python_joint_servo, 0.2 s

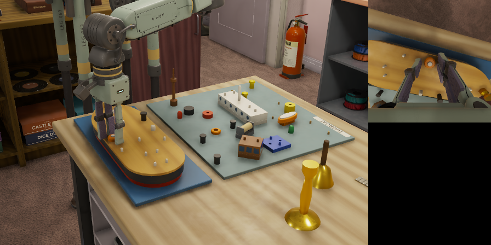R joints -13 103 95 90 77 85 3, 700 -294 70, 0 0 -100, -98 -20 0, 37. Torso joints 584. Base. Camera 1593 -656 587, -75 47 -46, 53 85 0
arm.servo_j([-0.229, 1.801, 1.665, 1.567, 1.339, 1.478, 0.054])
arm.gripper.move(0.037)
torso.move(0.584)
base.move(0.000, 0.000, 0.000)

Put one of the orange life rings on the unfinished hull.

arm.servo_j([-0.233, 1.803, 1.662, 1.569, 1.337, 1.480, 0.055])
